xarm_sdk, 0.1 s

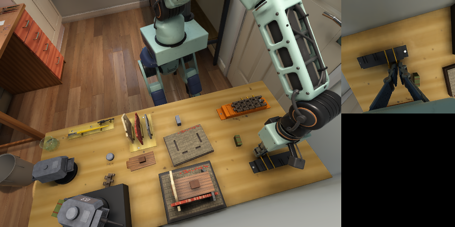R 631 63 35, 0 -1 -100, -19 -98 1, 7. Base. Camera 677 -258 619, -49 15 -86, 42 90 -8
arm.set_servo_cartesian([631.4, 63.3, 34.7, 179.6, -0.1, -10.9])
arm.set_gripper_position(41)
base.move(0.0, 0.0, 0.0)

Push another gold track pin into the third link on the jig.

arm.set_servo_cartesian([629.9, 63.7, 45.2, 179.6, -0.2, -10.9])
arm.set_gripper_position(0)
